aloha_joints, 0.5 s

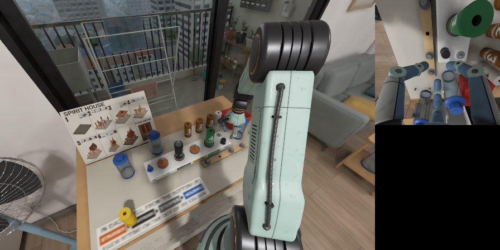R joints 47 27 108 7 41 -9, 322 -346 156, 1 0 -100, 74 -67 1, 41, tips 0 -29 147, 25 14 146, -24 15 146. Torso joints 305. Base. Camera 34 161 749, 56 -43 -71, -61 -79 0
[0.813, 0.474, 1.884, 0.117, 0.713, -0.166, 0.29, 0.000, -0.029, 0.147, 0.025, 0.014, 0.146, -0.024, 0.015, 0.146, 0.305, 0.000, 0.000, 0.000]

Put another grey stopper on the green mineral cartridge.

[0.844, 0.539, 1.942, 0.130, 0.594, 0.853, 0.29, 0.000, -0.029, 0.146, 0.025, 0.014, 0.146, -0.024, 0.015, 0.146, 0.305, 0.000, 0.000, 0.000]
